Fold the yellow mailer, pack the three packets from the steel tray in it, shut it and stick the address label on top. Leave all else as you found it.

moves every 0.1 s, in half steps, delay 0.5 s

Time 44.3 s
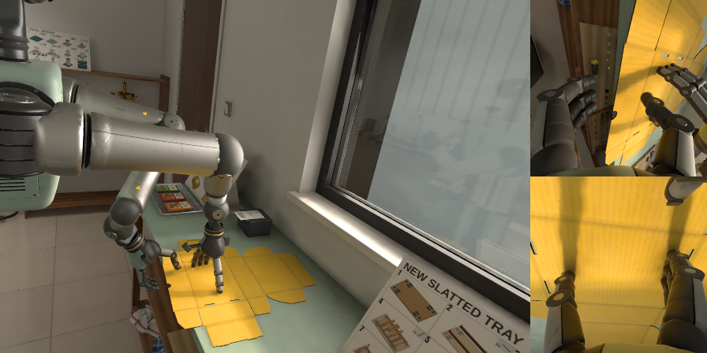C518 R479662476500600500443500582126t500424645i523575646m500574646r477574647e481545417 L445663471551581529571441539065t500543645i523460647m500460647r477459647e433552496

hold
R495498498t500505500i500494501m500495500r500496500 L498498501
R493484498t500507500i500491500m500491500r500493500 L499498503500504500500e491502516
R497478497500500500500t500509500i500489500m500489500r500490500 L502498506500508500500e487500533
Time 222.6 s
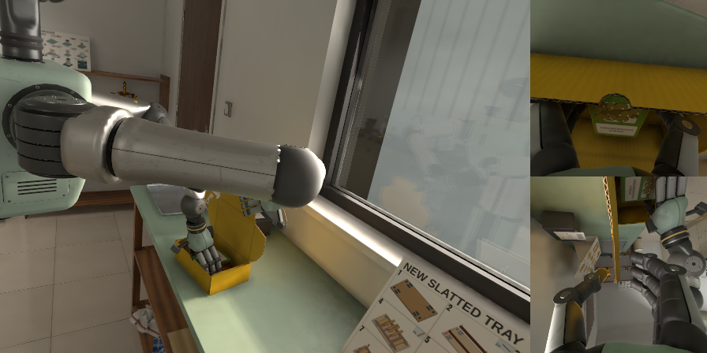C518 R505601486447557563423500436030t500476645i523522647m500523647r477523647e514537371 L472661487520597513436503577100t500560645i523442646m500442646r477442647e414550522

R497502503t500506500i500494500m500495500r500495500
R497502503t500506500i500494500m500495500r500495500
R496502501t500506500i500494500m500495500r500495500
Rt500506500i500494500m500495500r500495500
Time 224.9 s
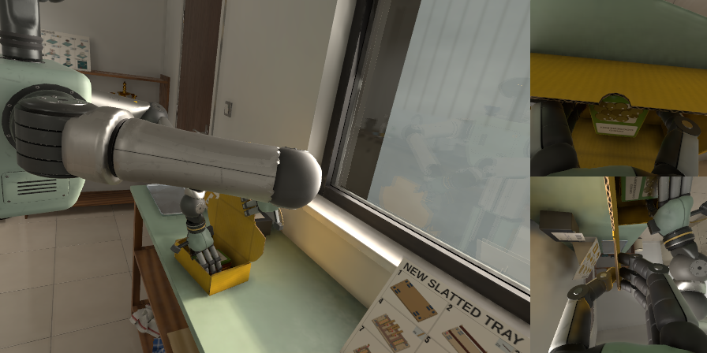C518 R504602488447557563423500436000t500492645i523506647m500507646r477507646e514538372 L472661487521597512436504577100t500560645i523442647m500442646r477442647e414550522

R476508482536500456500
R470514478545500446500e489522423
R470520478551500439500e485530429 Le516506481
R472528479554500436500i500482491r500491496
R476532484555500433500 Li500495500
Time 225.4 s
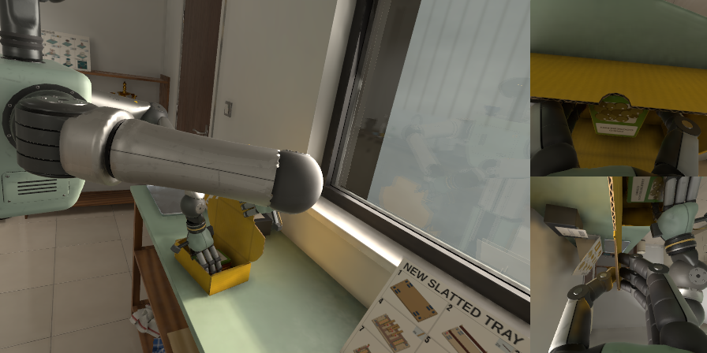C518 R502603487455557569425518437000t500492645i523507647m500507646r477507646e514539365 L472661487520597512436504577100t500560645i523442647m500442646r477442647e414550522

R480538487555500433500
R484540491555500433500
R490540495553500434500e485580523
R493540498552500436500e486580540
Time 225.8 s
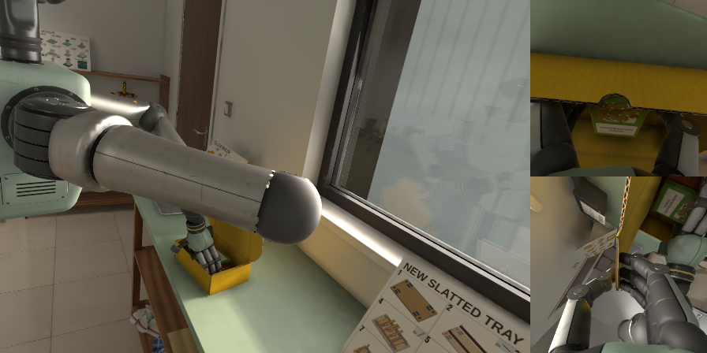C518 R496605483477542588444568453000t500492645i523508647m500507646r477505645e510545349 L472661487521597513436503577100t500560645i523442646m500442646r477442647e414550522

R496538501549500440500
R500536504546500443500 L497514499
R500530506541500452500i500484493 L497500497508500503500
R500524506535500458500 L495484498509500501500
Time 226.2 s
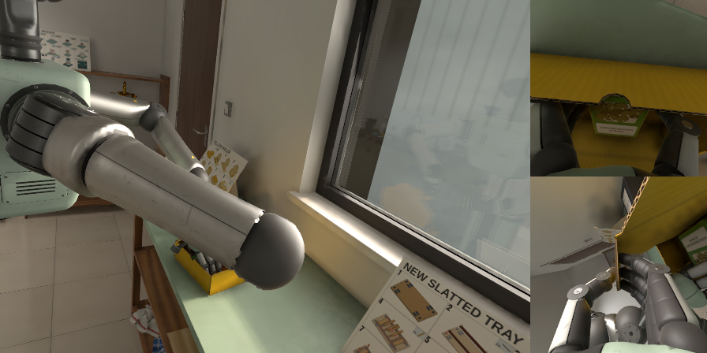C518 R494611480491512599485598487000t500492645i523507647m500507646r477506646e507559347 L472661487521597513436504577100t500560645i523442646m500442646r477442647e414550522

R500518504526500468500 L497466499511500496500
R497512503519502477500 L497450499512500491500
R496506501510502487500 L496448500511500489500i500503500
R496504500 L497452503511500489500i500504500
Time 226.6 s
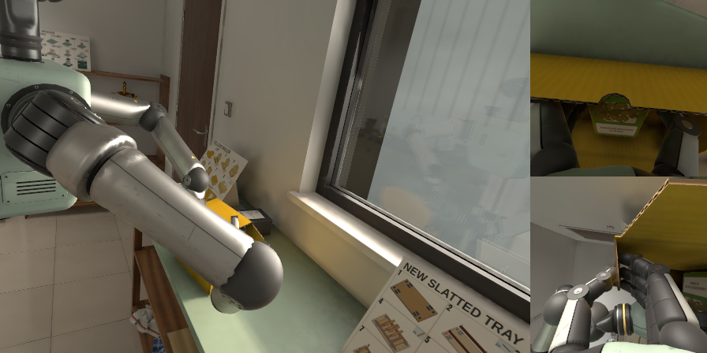C518 R495617481489481598525595521000t500492645i523506647m500507646r477507646e502576358 L472661487520597513436503577100t500560645i523440647m500442646r477442647e414550522

L499470503i500504500
R496502501
hold
hold
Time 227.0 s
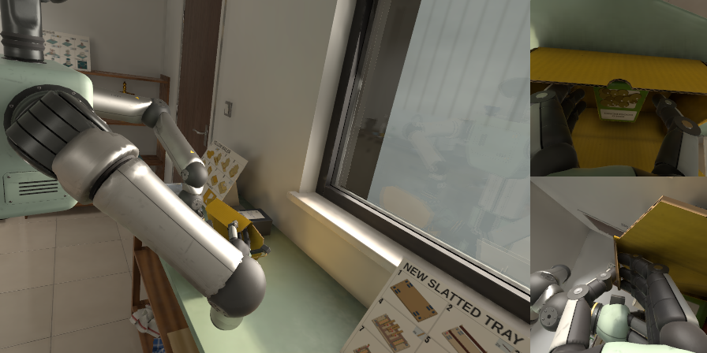C518 R495619481485469594541585534000t500492645i523506647m500507646r477507646e498584364 L472652487526595520436501577100t500560645i523438647m500442646r477442647e415545522

hold
hold
R496498500493500505500t500513494i500492497m500494498r500494498 L496494500501500497500t500497500i500504500m500504500r500502499e503492497
R495496498488500513500t500499500i500499500m500499500r500499500 L492486501504500494500t500493500i500507500m500508500r500506499
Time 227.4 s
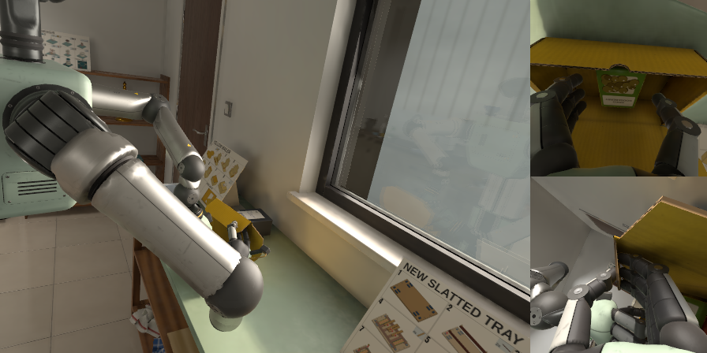C518 R495619481485469594541585534000t500492645i523506647m500507646r477507646e498584364 L473648487528593523436500577100t500560645i523441647m500442646r477442647e415543522

R493492494482500520500i500501500m500501500r500501500 L487476501508500493500t500490500i500510500m500511500r500509500
R494490490478500526500 L484470502509500490500t500490500i500511500m500511500r500510500
R495486483474500532500t500501499i500501500m500502500r500502500 L481464507508508488500t500492500i500511500m500511500r500511500
R497484475470500533500t500501499i500502500m500502500r500502500 L475464518507518486500t500494500i500511500m500511500r500511500
R496482467470500533500t500497499i500505500m500505500r500505500e518436448 L465464535504536483500t500494500i500511500m500512500r500512500
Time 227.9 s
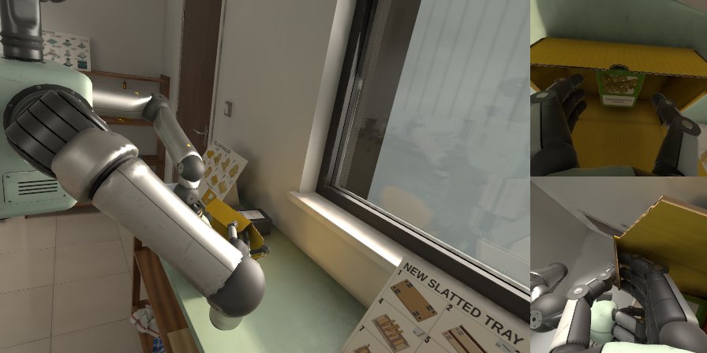C518 R495618481487473595537588530000t500491645i523507647m500507646r477507646e499582362 L472647487530592524436501577094t500558645i523445647m500445646r477445646e415541522

R498480462472500533500t500493498i500509499m500508500r500509500 L457464549502550484500t500493500i500512500m500512500r500512500e377464596
R498478462477498528500t500489498i500511499m500511500r500511500 L453462555502554484500t500492500i500511500m500506500r500511500e353454590
R499478464483498522500t500486498i500512499m500513500r500512500 L456462552500554483500t500491500i500505500m500505500r500505500e339464576
R505480464481500523500t500484498i500512500m500513500r500512500 L460462550500556483500t500490500i500504500m500504500r500504500e332482560
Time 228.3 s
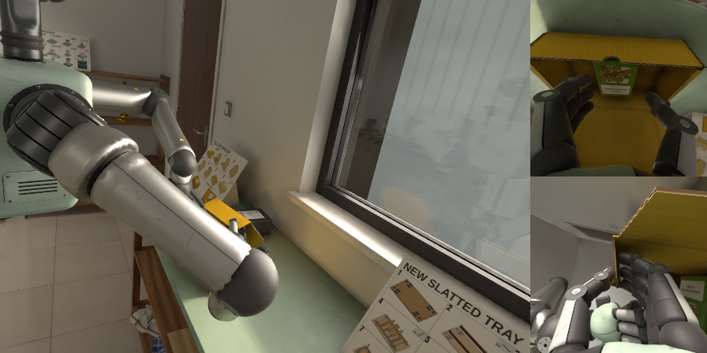C518 R494616478491488599516598513003t500488646i523508647m500509646r477509646e503572352 L469640489539588527441501581072t500548645i523458647m500459646r477457646e412537526

R515480462473500530500t500490500i500510500 L459462553502560482500i500501500m500500501r500500501e323492542
R525478464465502537500t500496501 L456458558501562480500t500495499i500505499m500503499r500504499e328506523
R532486479461502543500t500501501i500503500 L456458558501564480500t500499500i500501500m500501500r500501500e337522506
R545492493457502549500 L457458564503566480500t500497500r500501500e358532494
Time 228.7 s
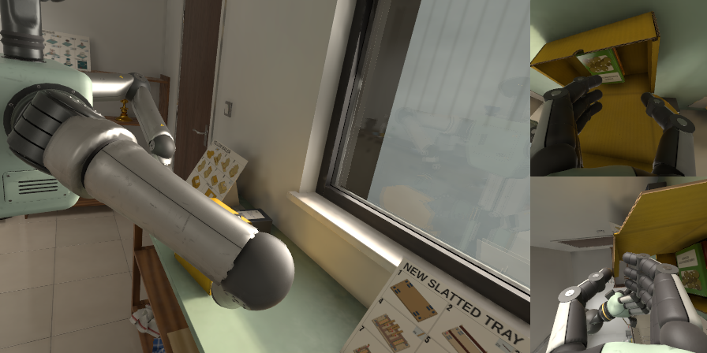C518 R494612470492504600495600496024t500478644i523519646m500519646r477520646e504560341 L460633499555583510475504597054t500541645i523470647m500469646r477470646e383528544

R549500500453502551500 L474468566502560482500t500495500i500502500m500502500r500502500e419526491
R552500501453502549500 L499478563501550487500t500486497i500507499m500507499r500507499e482512498
R556500501451504551500 L525484557502542488500t500499500i500499500m500501500r500501500
R556500501450504554500 L540488553500536489500t500501500m500498500r500498500
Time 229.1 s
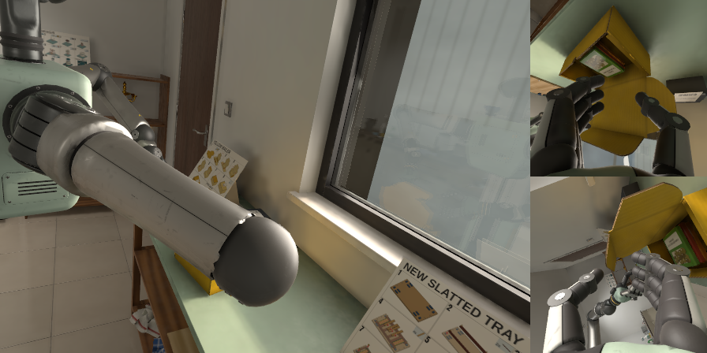C518 R499609463489525596469591473041t500469644i523528646m500528646r477528646e502548331 L451624510564575484521504598044t500534645i523473646m500472646r477472646e347529550

R551502499450502552500 L545490553501534491500
R546502501453502549500 L543490554501532491500
R528508511463502538500 L534490543502526493500
R506518521477502524500 L524492527500518496500
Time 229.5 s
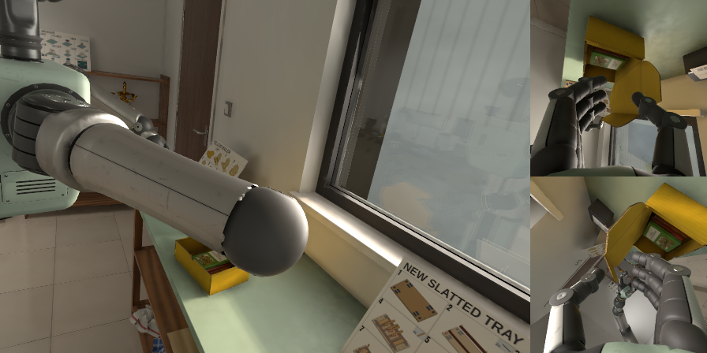C518 R510610463477550583438559448040t500470644i523528646m500528646r477528646e506541336 L450619523561568460556498582033t500526644i523476646m500475646r477476646e338532549

R491520521487500511500 L511494513501510497500
R487518516
R488510509
L497498499
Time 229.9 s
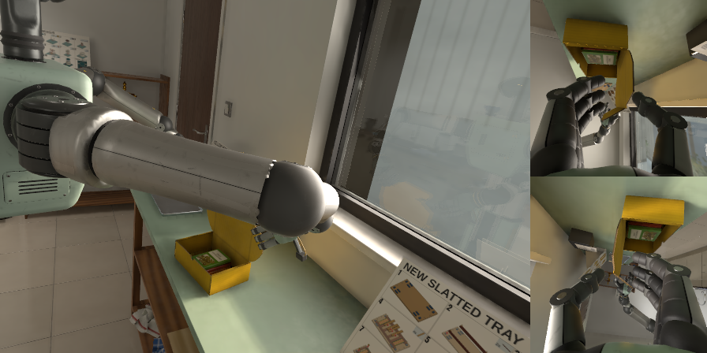C518 R520612464458563565424515437040t500470644i523528646m500528646r477528646e512537353 L459617534554565446574494567040t500529644i523472646m500472646r477472646e353532550

R497500499
hold
hold
hold
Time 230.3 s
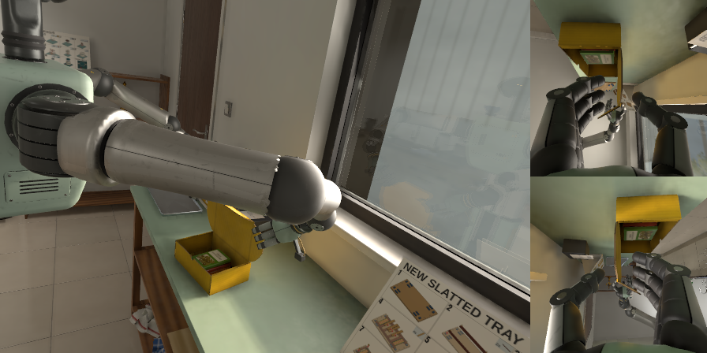C518 R518615467454564562423507436040t500470644i523528646m500528646r477528646e513539360 L461616536552564444577493564040t500529644i523472646m500472646r477472646e356531550

R497498497 L499498496
hold
hold
hold
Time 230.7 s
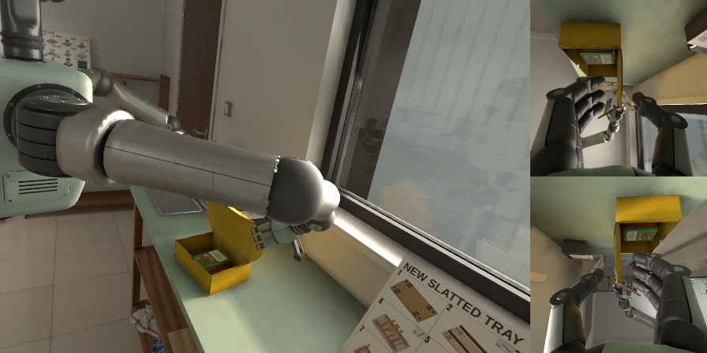C518 R518616467454564562423507436040t500470644i523528646m500528646r477528646e513539360 L461616536552564444577493564040t500529644i523472646m500472646r477472646e356532550

R493506505t500502500i500497500m500498500r500498500 L505506491t500498500i500503500m500502500r500503500
R486514514t500504500i500496500m500496500r500496500 L511514485t500496500i500505500m500504500r500504500
R485516517i500496500m500496500 L512516482r500504500
R486514514t500504500i500496500m500496500r500496500 L511516485t500496500i500505500m500504500r500504500
R487512511t500504500i500496500m500496500r500496500 L511514485t500496500i500504500m500504500r500504500
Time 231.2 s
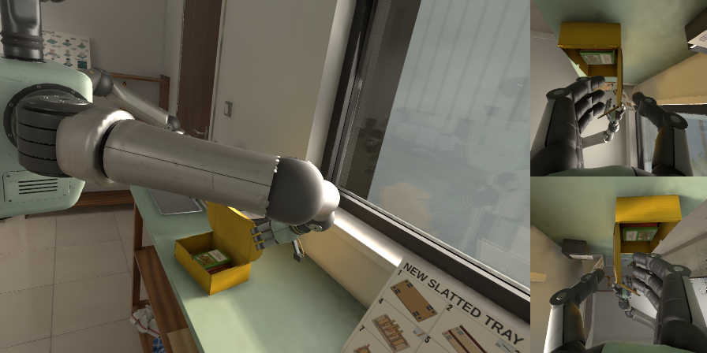C518 R518616467454564562423507436040t500470644i523528646m500528646r477528646e513539360 L461616536552564444577493564040t500529644i523472646m500472646r477472646e356532550

R489510511i500496500m500496500r500496500 L509510486i500504500m500504500r500504500
R491510510t500504500i500496500m500496500r500496500 L506510489t500497500i500504500m500504500r500504500
R490510508i500496500m500496500r500496500 L505508491t500497500i500504500m500504500r500504500
R491508506t500504500i500496500m500496500r500496500 L505506491t500497500i500504500m500504500r500504500
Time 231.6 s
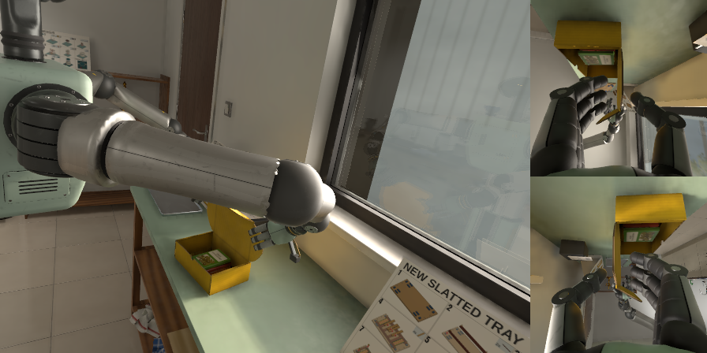C518 R516619470454564562424507436033t500474644i523524646m500524646r477524646e513541362 L464620533552564444577493564032t500526644i523477646m500476646r477476646e359534550

R493506505i500496500m500496500r500496500 L505504491t500497500i500504500m500504500r500504500
R493504505t500504500i500496500m500496500r500496500 L503504492t500497500i500504500m500504500r500504500
R495502504i500496500m500496500r500496500 L502504493t500497500i500504500m500504500r500504500
R495502504t500504500i500496500m500496500r500496500 L502502495t500497500i500505500m500504500r500504500
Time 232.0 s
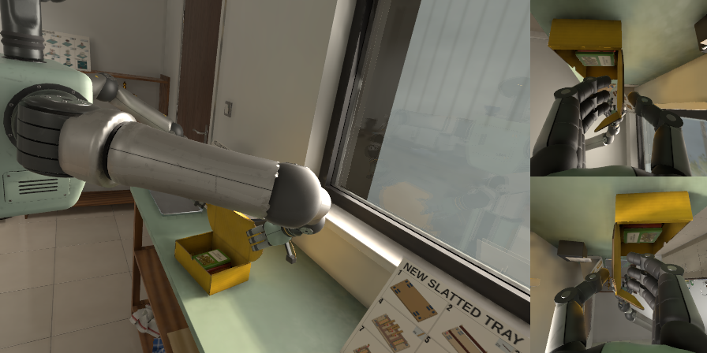C518 R514622473454564562424507436024t500478644i523519646m500520646r477519646e513542364 L466622531552564444577493564024t500522644i523482646m500480646r477481646e361535549

Ri500496500m500496500r500496500 L500502496t500497501i500505500m500504500r500504500
R496500500t500504500i500496500m500496500r500496500 Lt500497501i500505500m500504500r500504500
R497500499i500496500m500496500r500496500 L499500496t500496500i500505500m500504500r500504500
R497500499t500499500i500496500m500496500r500496500 Lt500495500i500505500m500504500r500504500
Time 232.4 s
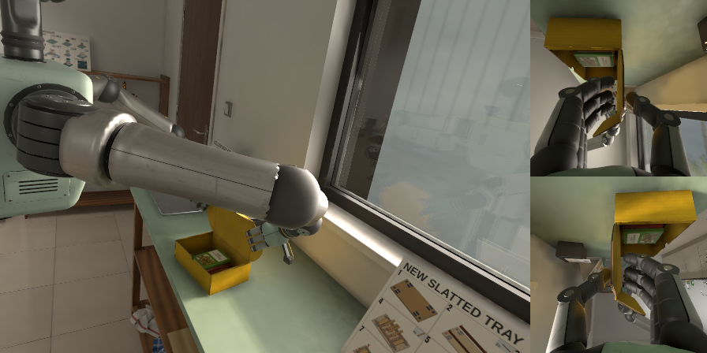C518 R513623474454564562423507436016t500482644i523515646m500515646r477515646e513543365 L467624530552564444577493564016t500519644i523486646m500485646r477485646e362536549

R497500499500502500500i500496500m500496500r500496500 L499498498499498498500t500495500i500504500m500504500r500505500
R494500496500512500500i500495500m500496500r500496500 L496498495499488498500t500496500m500504500r500505500
R491500493501524502500m500496500r500496500 L491500493499476498500t500501500i500501500m500504500e470504505
R482500488503540501500t500506498i500498499m500498499r500498499e492514441 L485500484497460499500t500491496i500505497m500503498r500503498
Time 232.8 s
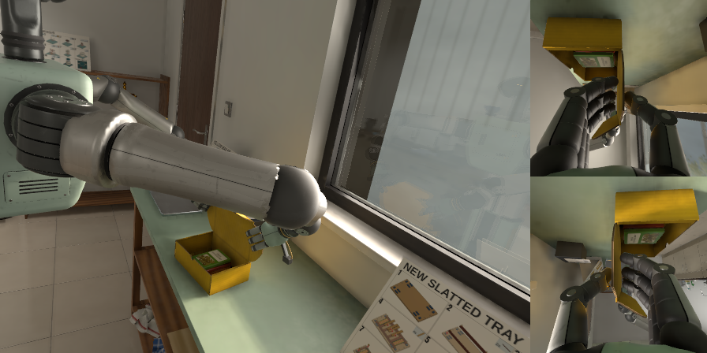C518 R513623475455564562423507436008t500485644i523510646m500511646r477510646e513544366 L467624529552564444577493564009t500516645i523492647m500489646r477490646e363537549

R480498487504554500500t500500501i500499500m500499500r500499500 L484500481497446499500t500482491i500510495m500507496r500507496
R473500487504564505500t500504499i500498499m500498499r500498499 L484498476495436498500t500475486i500513494m500510495r500511494
R470500490505568507500t500512495i500493498m500494498r500492497 L486498475492432497500i500511495m500510495r500513493
R468500495506572509500t500522489i500489495m500489495r500487494 L492500473490430497500r500514493e473524496
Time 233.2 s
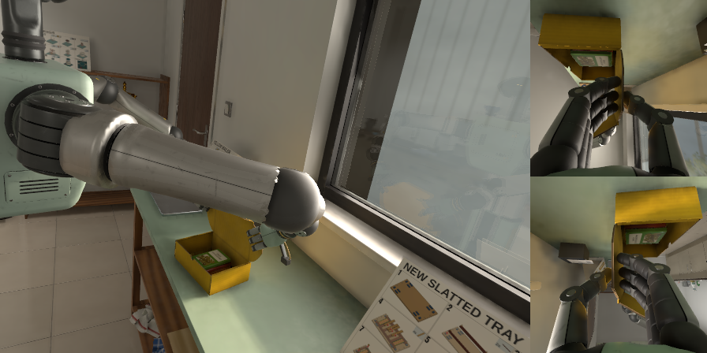C518 R512624475460564565418507443005t500483644i523505647m500506646r477506646e513545361 L467624529558563449571493570001t500513645i523494647m500494646r477494647e359537550

R468500500504572511500t500524487i500489494m500489494r500486493 L495500472488428498500e497524497
R470500505507568512500t500523488i500492496m500489495r500485493 L498500468485432495500e516530498
R469502510510564513500 L503500469483436494500i500509496
R468500512511560517500 L507500469482442492500
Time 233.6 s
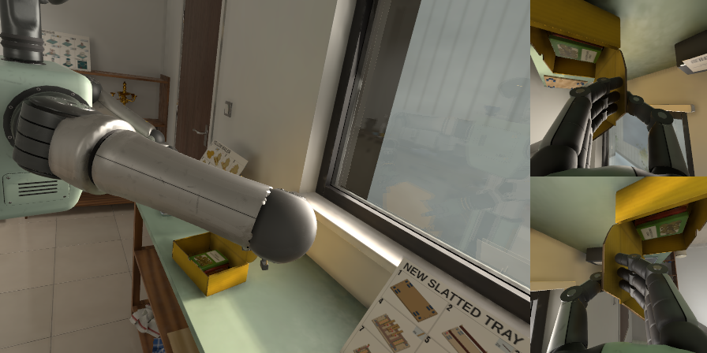C518 R508624473491562578401505484001t500484645i523502645m500503645r477506646e509549347 L464625525575562476533495594000t500511644i523498645m500495645r477493646e344542549

R472500515513554516500 L511500472483446490500
R477500518516546513500 L511500474484454487500
R476500516514538509500e496540549 L512500476486462486500
R476504510516524502500 L506502476494476485500
